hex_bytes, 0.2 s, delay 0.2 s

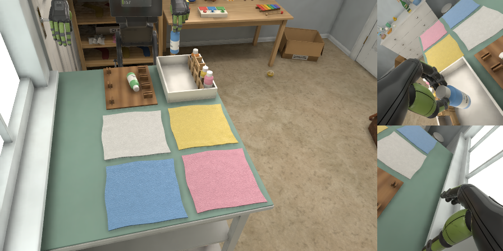R -455 620 1127, 0 100 0, 18 0 -98, 96, tips 15 -12 123, 21 106 124, 4 106 125, -13 107 122, -28 104 102. L -15 615 1257, 0 100 -1, -24 1 97, 19, tips 15 -29 124, 24 -63 126, 6 -63 124, -10 -43 56, -22 -42 50. Base. Camera 1682, 5 70 71, 100 -7 0

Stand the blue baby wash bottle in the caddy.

80080080080080080000080080080080080080080080080080080080080080080067D8037FC800800800F72800800800800800800800800800800800800800800800800800800
